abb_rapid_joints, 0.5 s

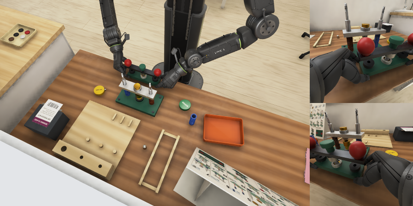R joints -13 38 -32 103 41 -18 36, 360 -111 29, 0 68 -74, 100 0 0, 22, tips 12 15 105, 12 63 105, 5 37 53, -8 35 48, -18 35 43. L joints 0 37 -54 103 -4 -22 87, 360 40 28, 0 -67 -74, -100 0 0, 23, tips 12 -15 105, 12 -63 105, 5 -38 53, -8 -35 47, -18 -35 43. Torso joints 821. Base. Camera 850 268 798, -43 -22 -87, -41 91 -3
T_ROB_R: MoveAbsJ [-13.2,37.6,-32.1,103.3,40.9,-18.1,36.4], vmax, fine, tool0;
T_ROB_R: g_MoveTo 22.2;
T_ROB_R: Set_thumb [11.5,15.4,104.6];
T_ROB_R: Set_index [11.8,63.2,105.2];
T_ROB_R: Set_middle [5.4,37.4,53.1];
T_ROB_R: Set_ring [-8.3,34.6,47.6];
T_ROB_R: Set_little [-18.3,35.0,43.3];
T_ROB_L: MoveAbsJ [0.3,37.1,-53.7,103.1,-3.6,-21.9,86.8], vmax, fine, tool0;
T_ROB_L: g_MoveTo 22.9;
T_ROB_L: Set_thumb [11.8,-15.0,104.7];
T_ROB_L: Set_index [11.7,-62.7,105.2];
T_ROB_L: Set_middle [5.2,-38.2,52.6];
T_ROB_L: Set_ring [-8.1,-35.1,47.1];
T_ROB_L: Set_little [-18.4,-35.3,43.0];
Set_torso [821.0];
Set_base [0.0,0.0,0.0];

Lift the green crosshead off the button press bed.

T_ROB_R: MoveAbsJ [-12.8,37.8,-32.8,102.2,41.5,-17.1,35.9], vmax, fine, tool0;
T_ROB_R: g_MoveTo 7.3;
T_ROB_R: Set_thumb [16.9,53.1,89.5];
T_ROB_R: Set_index [18.4,26.2,89.4];
T_ROB_R: Set_middle [5.5,37.4,53.1];
T_ROB_R: Set_ring [-8.4,34.3,48.2];
T_ROB_R: Set_little [-18.1,35.0,43.3];
T_ROB_L: MoveAbsJ [-0.1,36.4,-53.5,101.5,-4.1,-20.8,86.6], vmax, fine, tool0;
T_ROB_L: g_MoveTo 8.2;
T_ROB_L: Set_thumb [15.1,-35.5,98.7];
T_ROB_L: Set_index [14.8,-43.3,99.2];
T_ROB_L: Set_middle [5.2,-37.8,52.8];
T_ROB_L: Set_ring [-8.1,-36.1,47.1];
T_ROB_L: Set_little [-18.2,-35.4,43.0];
